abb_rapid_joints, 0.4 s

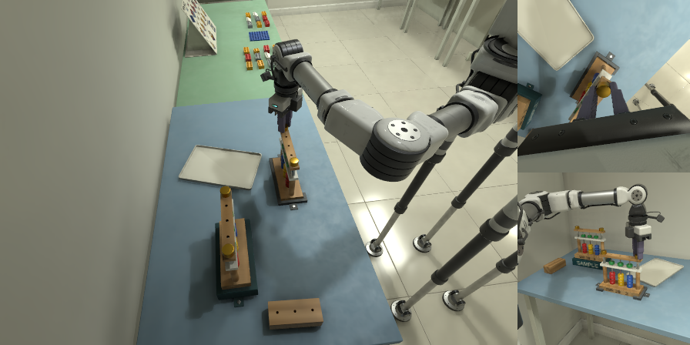R joints -33 94 86 109 85 92 147, 682 -177 976, 0 -1 -100, -68 -74 1, 24. Torso joints 668. Base. Camera 822 490 1521, -5 -66 -75, -99 12 -4
MoveAbsJ [-33.0,94.3,85.5,108.8,84.5,92.1,146.5], vmax, fine, tool0;
g_MoveTo 24.0;
Set_torso [668.0];
Set_base [0.0,0.0,0.0];

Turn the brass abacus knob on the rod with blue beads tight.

MoveAbsJ [-33.0,94.0,85.3,108.6,84.7,92.4,159.0], vmax, fine, tool0;
g_MoveTo 39.0;
